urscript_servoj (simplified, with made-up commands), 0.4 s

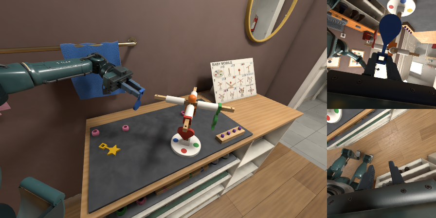R joints 135 60 -108 105 -63 101 15, 401 -286 1158, 7 5 -100, 50 -86 -1, 36. L joints 114 61 -118 77 -10 83 89, 479 254 1119, -10 -92 -39, 99 -11 0, 24. Torso joints 383. Base. Head 19 34. Camera 113 29 1329, 78 27 -56, 33 -94 0
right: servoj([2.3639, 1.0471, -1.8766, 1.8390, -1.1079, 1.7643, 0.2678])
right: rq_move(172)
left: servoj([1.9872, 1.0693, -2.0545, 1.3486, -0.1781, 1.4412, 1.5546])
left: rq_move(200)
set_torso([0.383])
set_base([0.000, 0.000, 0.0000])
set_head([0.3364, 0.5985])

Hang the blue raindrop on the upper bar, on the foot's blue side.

right: servoj([2.3634, 1.0486, -1.8770, 1.8413, -1.1086, 1.7632, 0.2686])
left: servoj([1.7052, 1.0088, -1.9663, 1.2466, 0.1999, 1.3342, 1.3214])
left: rq_move(252)
set_base([0.000, 0.000, 0.0002])
set_head([0.3337, 0.5990])
